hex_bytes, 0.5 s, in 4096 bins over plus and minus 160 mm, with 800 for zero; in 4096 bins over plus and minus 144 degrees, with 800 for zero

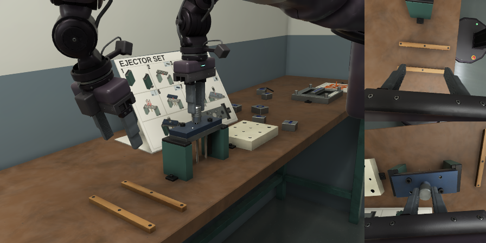R 26 216 842, 0 100 0, -65 0 -76, 23. L -126 212 620, 21 94 26, 76 0 -65, 75. Base. Camera 375, -1 29 96, 100 4 0

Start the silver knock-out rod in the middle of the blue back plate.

800800800800800806A7280080080080080080051A800800800
